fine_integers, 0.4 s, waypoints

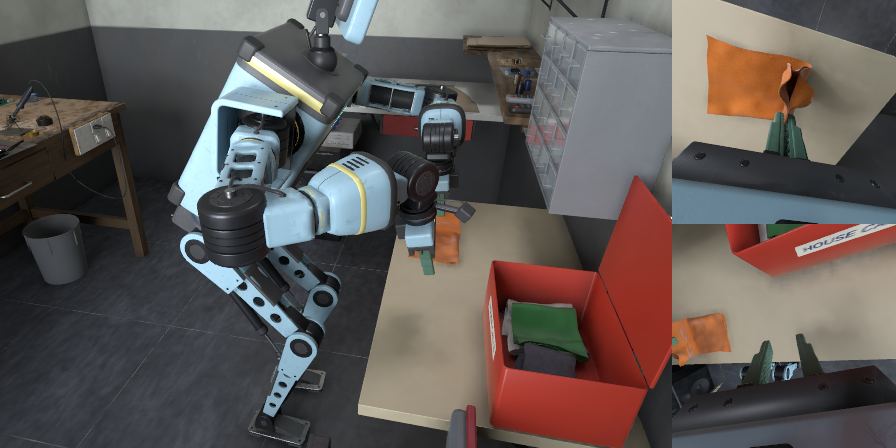R 429 -323 142, 22 24 -95, 6 -97 -24, 34. L 445 14 83, 12 14 -98, -1 99 14, 3. Base. Camera 430 -1146 672, -19 85 -49, 97 22 0
42891,-32277,14154,-28790,-449,-3240,3373,44472,1389,8312,-34,30087,2137,340,0,0,0

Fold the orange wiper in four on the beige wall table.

42889,-32278,14164,-28783,-451,-3246,3373,44405,-2581,7845,15,29916,3488,48,-20,-3,0
